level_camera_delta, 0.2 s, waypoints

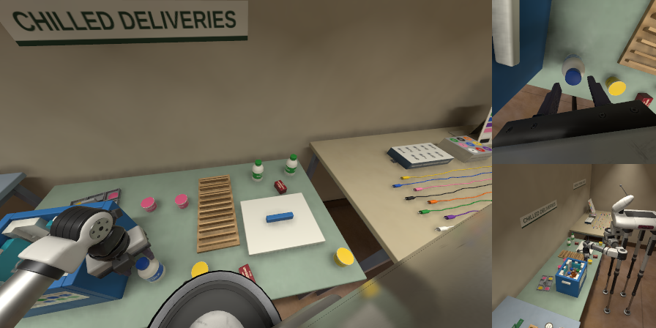R -299 518 137, 0 100 -1, 76 0 64, 50. Base. Camera 659, 0 70 72, 100 0 0

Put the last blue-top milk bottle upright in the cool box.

R499502501 B500500500
